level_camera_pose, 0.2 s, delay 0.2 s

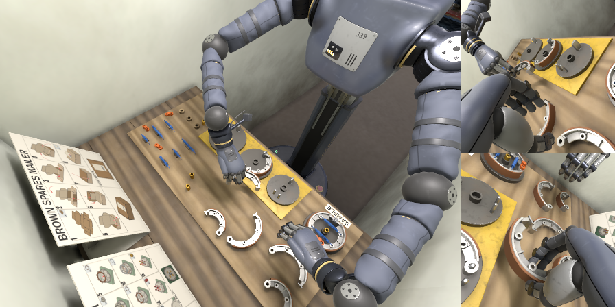R 38 690 367, -1 100 -1, 49 0 -87, 18, tips 14 29 124, 24 62 125, 7 62 125, -10 41 58, -21 41 53. L 202 657 134, -17 97 17, 24 21 -95, 40, tips 15 -19 124, 21 -74 126, 4 -74 125, -12 -75 122, -27 -77 109. Base. Camera 800, 3 83 55, 100 -3 0
R509672342499600499549500413018t500500500i500500500m500500500r500500500l500500500 L551664283483597517524521405040t500500500i500500500m500500500r500500500l500500500 B500500500

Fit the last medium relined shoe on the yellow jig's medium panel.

R513669354500600500582500442003t504523493i498487495m499489495r499503498l500501498 Lr500501500
